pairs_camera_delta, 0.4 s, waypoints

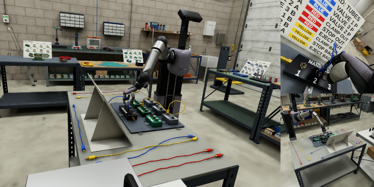R -77 65 1225, -6 99 12, -99 -4 -15, 12, tips 14 23 104, 13 56 105, 6 38 55, -8 35 50. Base. Camera 503, 8 -95 -29

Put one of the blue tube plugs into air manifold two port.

position x=+1 y=-6 z=-2 rotation rx=+0.0 ry=+0.1 rz=+0.0 grip=+1 thumb thumb_x=-1 thumb_y=-1 thumb_z=+0 index index_x=-1 index_y=+0 index_z=+0 middle middle_x=+0 middle_y=+0 middle_z=+5 ring ring_x=+0 ring_y=-1 ring_z=+5
